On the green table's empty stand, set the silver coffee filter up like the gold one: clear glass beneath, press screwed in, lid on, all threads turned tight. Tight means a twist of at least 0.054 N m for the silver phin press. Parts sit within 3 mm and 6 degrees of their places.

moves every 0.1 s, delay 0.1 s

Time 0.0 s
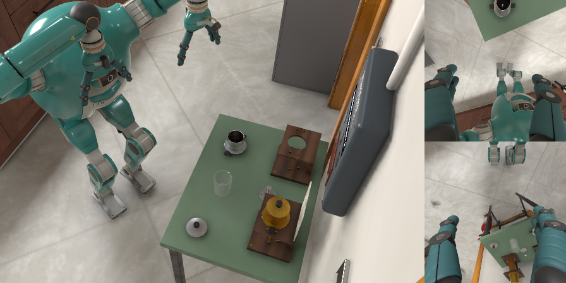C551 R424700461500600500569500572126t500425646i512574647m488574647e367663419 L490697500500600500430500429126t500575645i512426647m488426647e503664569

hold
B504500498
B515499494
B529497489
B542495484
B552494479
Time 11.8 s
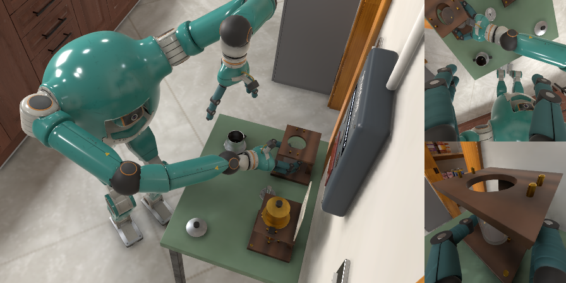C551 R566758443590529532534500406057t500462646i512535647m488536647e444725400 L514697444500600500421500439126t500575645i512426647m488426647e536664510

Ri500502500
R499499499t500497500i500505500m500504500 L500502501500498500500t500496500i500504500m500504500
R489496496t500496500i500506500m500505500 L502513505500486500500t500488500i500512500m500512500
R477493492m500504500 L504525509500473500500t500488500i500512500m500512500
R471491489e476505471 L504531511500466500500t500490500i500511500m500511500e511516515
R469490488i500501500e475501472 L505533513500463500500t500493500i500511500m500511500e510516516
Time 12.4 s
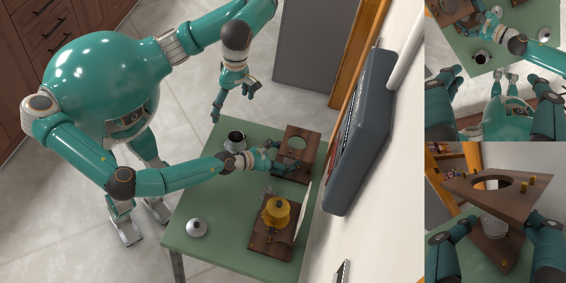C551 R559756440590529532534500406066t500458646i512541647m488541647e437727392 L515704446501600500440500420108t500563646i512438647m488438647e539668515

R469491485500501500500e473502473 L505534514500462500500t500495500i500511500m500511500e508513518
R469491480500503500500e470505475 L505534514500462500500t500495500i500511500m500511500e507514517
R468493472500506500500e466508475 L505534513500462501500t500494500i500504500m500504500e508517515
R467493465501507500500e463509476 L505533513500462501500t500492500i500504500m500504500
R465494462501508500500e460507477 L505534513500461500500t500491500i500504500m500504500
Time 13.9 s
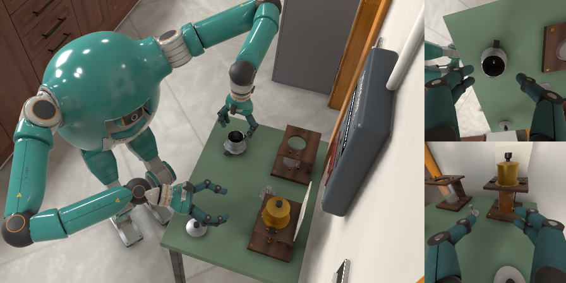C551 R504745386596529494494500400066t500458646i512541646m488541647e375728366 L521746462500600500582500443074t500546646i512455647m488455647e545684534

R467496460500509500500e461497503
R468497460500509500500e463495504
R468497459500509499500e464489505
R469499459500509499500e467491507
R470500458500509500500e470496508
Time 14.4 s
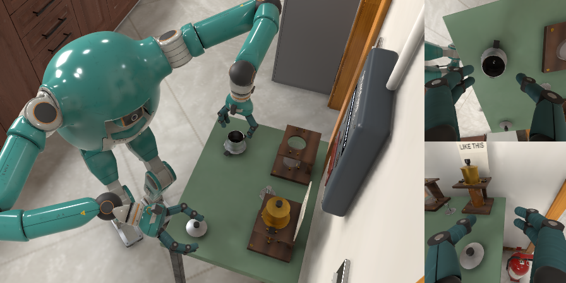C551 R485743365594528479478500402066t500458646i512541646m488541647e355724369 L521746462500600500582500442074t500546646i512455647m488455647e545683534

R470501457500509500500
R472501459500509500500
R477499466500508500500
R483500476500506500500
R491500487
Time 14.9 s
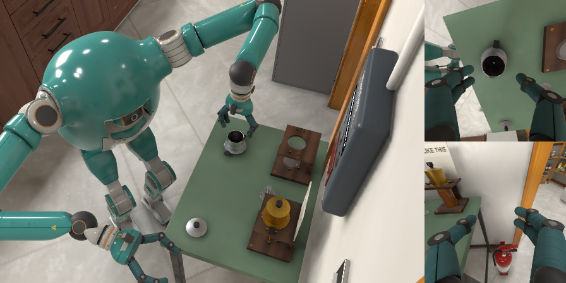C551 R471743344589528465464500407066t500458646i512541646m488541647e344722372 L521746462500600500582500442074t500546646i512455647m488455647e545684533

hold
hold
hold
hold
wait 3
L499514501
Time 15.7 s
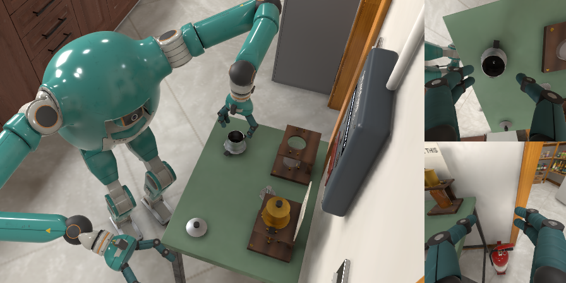C551 R469743342589528463462500407066t500458646i512541646m488541647e344721373 L521746462500600500582500442074t500546646i512455647m488455647e545684533

L499527502
L499528502501500500500
L499523502t500498500i500504500m500504500
R500500500 L500519501t500497500i500505500m500505500
L500516501e501501499
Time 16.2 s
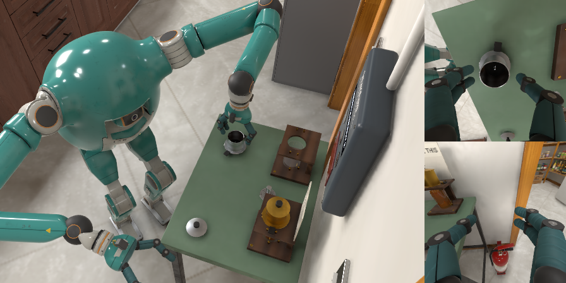C551 R469743342589528463462500407066t500458646i512541646m488541647e344721373 L521758463500600501582501442071t500545646i512457647m488457647e546687532

L500509500t500496500i500505500m500505500
L500503500t500496500i500505500m500505500
Lt500496500i500505500m500505500
L500500500t500495500i500505500m500505500
Lt500495500i500505500m500505500
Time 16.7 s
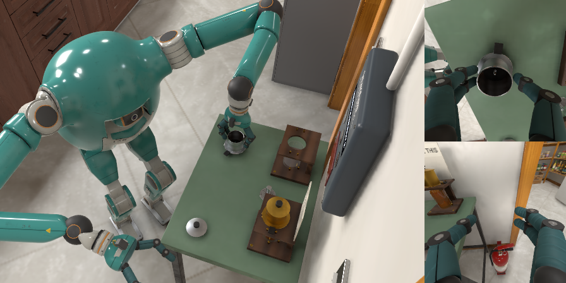C551 R469743342589528463462500407066t500458646i512541646m488541647e344721373 L521761463500600501582501442059t500540646i512464647m488464647e546687531

Lt500495500i500505500m500505500
Lt500494500i500506500m500506500
Lt500499499i500506499m500501499
Lt500496499i500502499m500503499
Lt500490498i500505499m500506499
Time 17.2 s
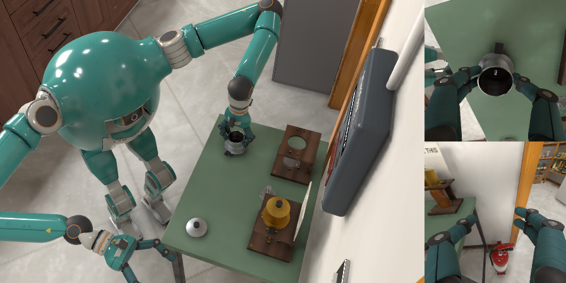C551 R469743342589528463462500407066t500458646i512541646m488541647e344721373 L521761463500600501582501442050t500536646i512469647m488468647e546687531

L500497500t500484496i500508498m500510498
L503486499500499500500i500510498m500511498
L508473497500498500500i500511498m500512498
L517465493500496500500
L525462490500494499500
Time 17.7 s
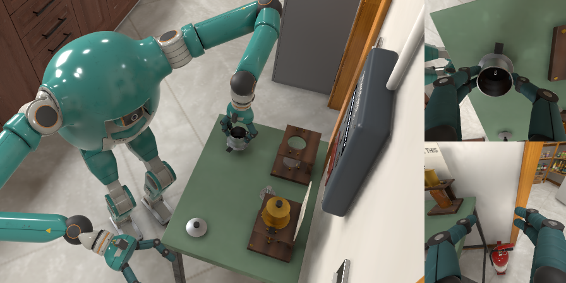C551 R469743342589528463462500407066t500458646i512541646m488541647e344721373 L524751462500600500584500445048t500534645i512469647m488468647e545685533

L529461489500493499500
L530461488500492500500
L531462488500492500500e497488491
L533465488500492500500
L537472486500492499500
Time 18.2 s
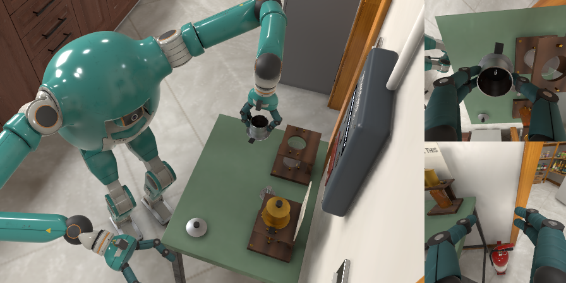C551 R469743342589528463462500407066t500458646i512541646m488541647e344721373 L541731455500600500591500457048t500534645i512469647m488468647e544680530

L542481484500492499500
L545490483500493499500
L544496483500493500500
L536498486500494499500
L525499490500496499500
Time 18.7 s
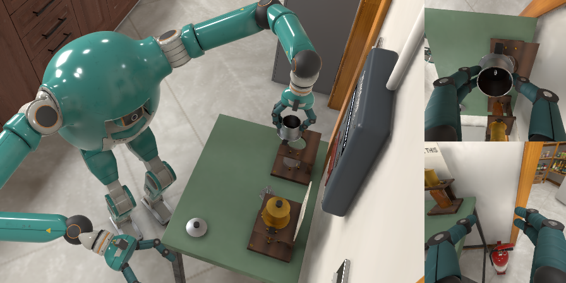C551 R469743342589528463462500407066t500458646i512541646m488541647e344721373 L563725446499600500595501470048t500534645i512469647m488468647e545679518

L513499495500498499500
hold
hold
L500500500
hold
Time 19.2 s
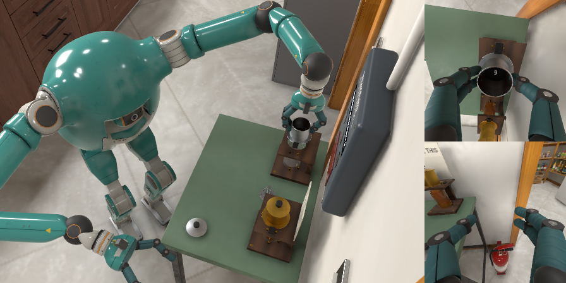C551 R469743342589528463462500407066t500458646i512541646m488541647e344721373 L566725445500600500596500472048t500534645i512469647m488468647e545679516

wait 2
L500504499500499501500
L501509498501498502500
L501511498
L501510499500499501500
L500509500500499501500
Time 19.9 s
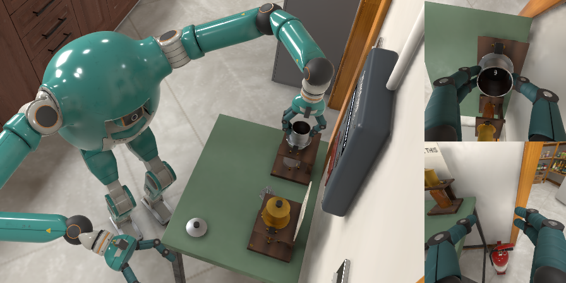C551 R469743342589528463462500407066t500458646i512541646m488541647e344721373 L566729444498600501596502474048t500534645i512469647m488468647e545681515

L500509501
L500509500
L500508500
L500506500e499498501
L500504500
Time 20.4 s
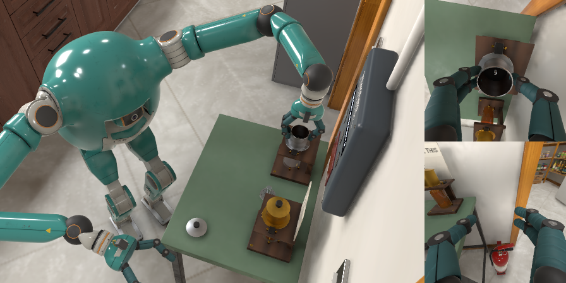C551 R469743342589528463462500407066t500458646i512541646m488541647e344721373 L566734445497600501597503474048t500534645i512469647m488468647e546682515

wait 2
Lt500490498i500509498m500509498
Lt500497500i500503500m500503500
Lt500501500i500499500m500499500
Lt500502500i500498500m500498500
Lt500503500i500497500m500497500
Lt500503500i500496500m500496500
Lm500497500
Lt500501500i500497500
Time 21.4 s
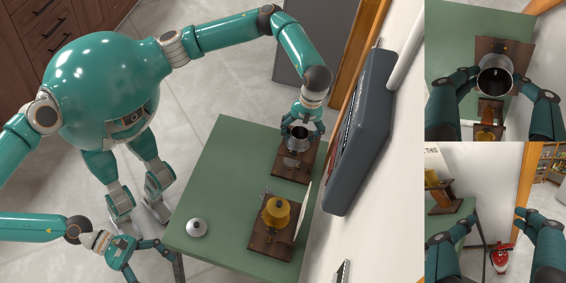C551 R469743342589528463462500407066t500458646i512541646m488541647e344721373 L566734444497600501597503474057t500538645i512465647m488464647e546681515

L500498500t500503500i500495500m500496500
L499487499i500496500
L496477495500498500500t500495500i500505500m500505500
L487480482500492499500t500488500i500512500m500512500
L477490469500487499500t500488500i500512500m500512500
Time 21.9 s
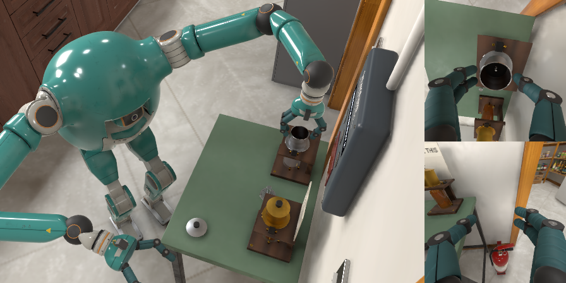C551 R469743342589528463462500407066t500458646i512541646m488541647e344721373 L565727443497600501597503477057t500538645i512464647m488464647e544679512

R500501500 L473503463500484499500t500499500i500512500m500512500
L474514464500483499500t500496499i500504499m500504499
L478527470500483499500t500490498i500506498m500506498
L481535475500483499500t500495500i500503500m500503500e498506480
L483539478499484499500t500497501e498506481
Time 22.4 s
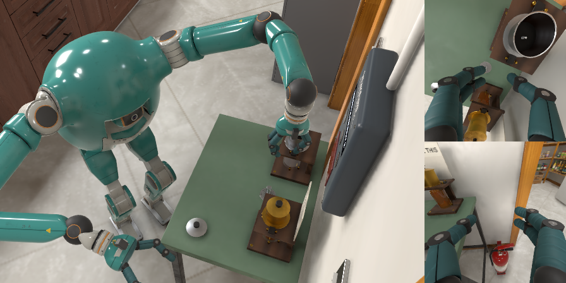C551 R469743342589528463462500407066t500458646i512541646m488541647e344722373 L552734425499600501600501507031t500525644i512477646m488477646e542680498

L484537479499485499500t500499500i500501500m500501500
L487531483499488500500t500492498i500506498m500506498
L491521488499491500500t500499500i500500501m500501500
L496511494i500499501m500499501
hold
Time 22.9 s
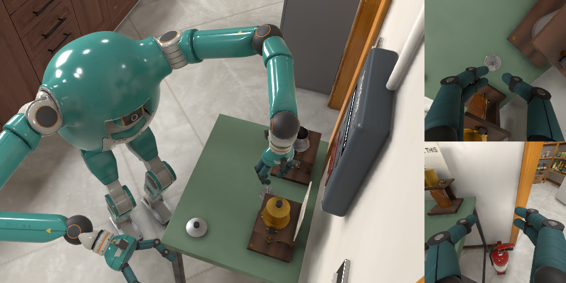C551 R469743342589528463462500407066t500458646i512541646m488541647e344722373 L545750416500600500596500529024t500521644i512480646m488480646e541683491

L500500500500500500500i500499500
hold
hold
L500509499
L500518499t500497500i500503500m500502500
L500520500t500498499i500503499m500503499
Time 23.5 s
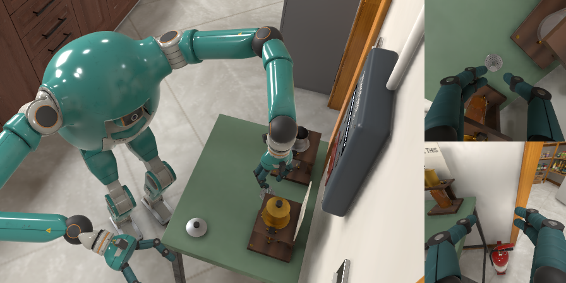C551 R469743342589528463462500407066t500458646i512541646m488541647e344722373 L545754416500600500596500529026t500522645i512479647m488479647e542685490

L500515500t500498500i500503500m500504500
L500513500t500496501i500505500m500505500
L500512500t500497501
L500507500t500496500i500505500m500505500
Lt500495500i500505500m500505500
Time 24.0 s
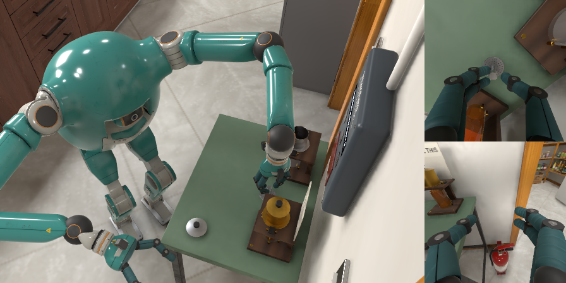C551 R469743342589528463462500407066t500458646i512541646m488541647e344722373 L545761416500600500596500529016t500518646i512485647m488485647e542687489

Lt500495500i500505500m500505500
Lt500495500i500505500m500505500
Lt500495500i500505500m500505500
Lt500498499i500502499m500502499
Lt500494497i500504498m500504498
Lt500490495i500507496m500507496
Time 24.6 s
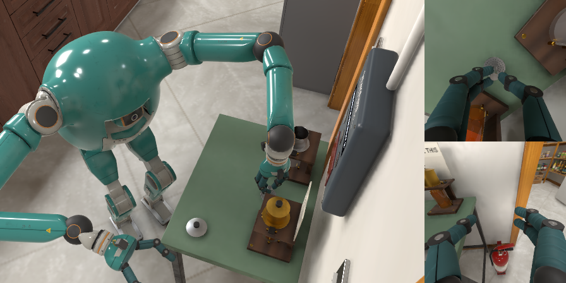C551 R469743342589528463462500407066t500458646i512541646m488541647e344722373 L545761416500600500596500529007t500514646i512489647m488489647e542687489

Lt500489495i500508496m500508496
Li500508497
L501498500
L502486502500498500500
L503470504499494499500
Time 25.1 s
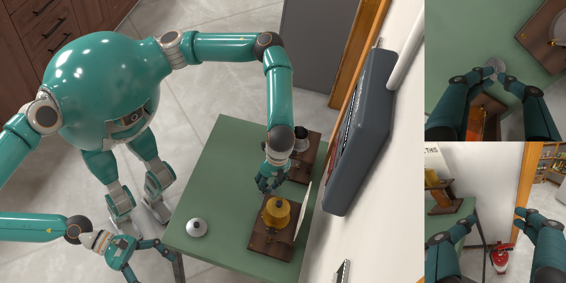C551 R469743342589528463462500407066t500458646i512541646m488541647e344722373 L545760416500600500596500529004t500512645i512490646m488490646e542687490

L506459509498488497500
L509454513497482496500e497477520
L511452516497479496500e496476521
L511451516497478497500
L511452516496478497500
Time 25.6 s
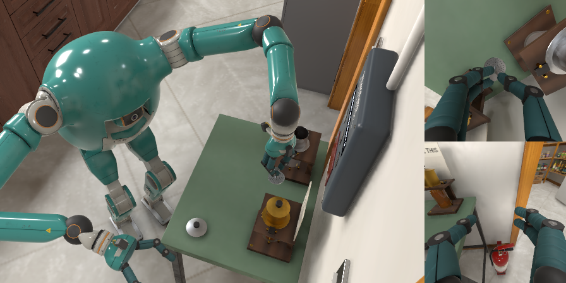C551 R469743342589528464462500407066t500458646i512541646m488541647e344721373 L550737422506600496583497555004t500512645i512490646m488490646e541675500

L512452516496478497500
L514455520496477496500
L517461524495476496500
L522478531494476497500
L526494536494478498500
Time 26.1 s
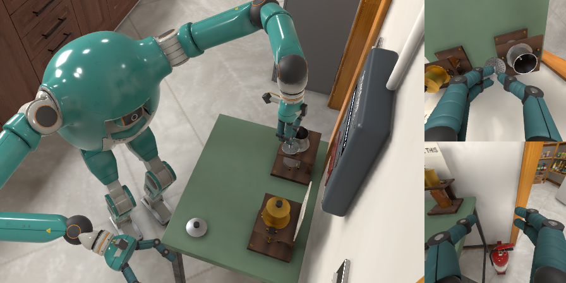C551 R469743342589528464462500407066t500458646i512541646m488541647e344721373 L558714433515598491552500585004t500512645i512490646m488490646e540670513

L523503533496482498500e507513532
L516504523497488498500e506513522
L508503511498494499500
L503501504500498500500
hold
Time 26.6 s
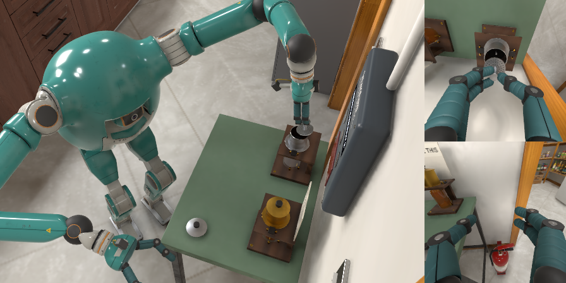C551 R469743342589528464462500407066t500458646i512541646m488541647e344721373 L567714445520597488530505595004t500512645i512490646m488490646e543675524

hold
hold
L495502501
L491503502
L492504502
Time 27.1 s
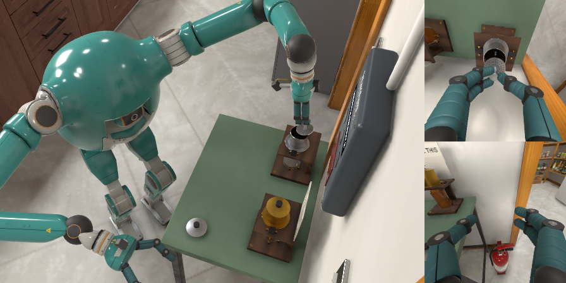C551 R469743342589528463462500407066t500458646i512541646m488541647e344721373 L566715446520597489530504595004t500512645i512490646m488490646e543675524

L497505501
L499507500
L500508500
L499509500
L498508501
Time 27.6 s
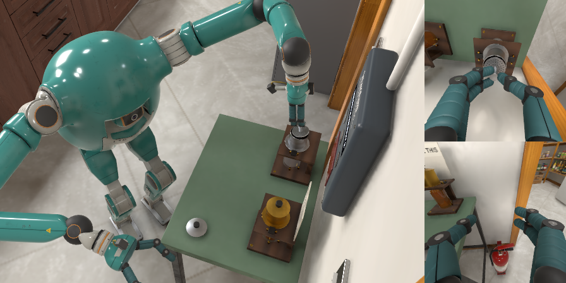C551 R469743342589528463462500407066t500458646i512541646m488541647e344721373 L564718446520597489530505595004t500512645i512490646m488490646e543676525

L498507501
L500506500
hold
hold
L500500500
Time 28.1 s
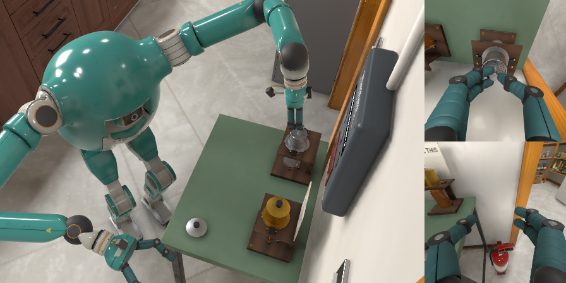C551 R469743342589528463462500407066t500458646i512541646m488541647e344721373 L564721446520597489530505595004t500512645i512490646m488490646e543677526

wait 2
L503504499502500506500
L506509497504500511500
L507512496505500514500
L507511497505500513500
L504509498503500508500
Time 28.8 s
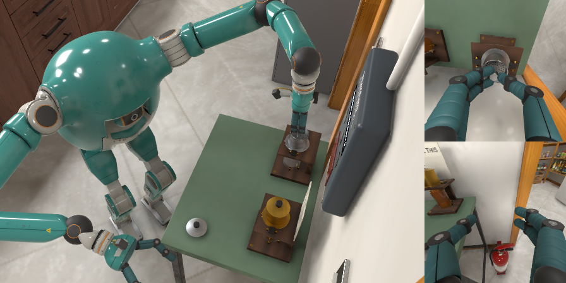C551 R469743342589528463462500407066t500458646i512541646m488541647e344721373 L566725445504600495529504595004t500512645i512490646m488490646e544678519

L502509499501500503500
L500509500
L500508501500504500500
L501504500500525500500
L501501499500547500500
